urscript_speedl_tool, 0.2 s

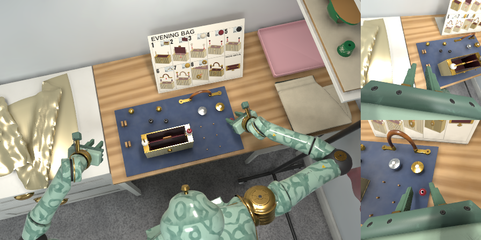R 238 1321 451, -37 79 48, 80 0 61, 42. L -313 1138 284, 13 78 61, 98 -1 -20, 24. Base. Camera 1386, 0 95 31, 100 0 0

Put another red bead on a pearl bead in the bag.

speedl(in_tool([-0.054, -0.001, 0.066, -0.03, 0.02, 0.02]), a=5) # right
rq_move(157) # right
speedl(in_tool([0.000, 0.000, 0.000, 0.00, 0.00, 0.00]), a=5) # left
rq_move(199) # left
set_base([0.000, 0.000, 0.00])
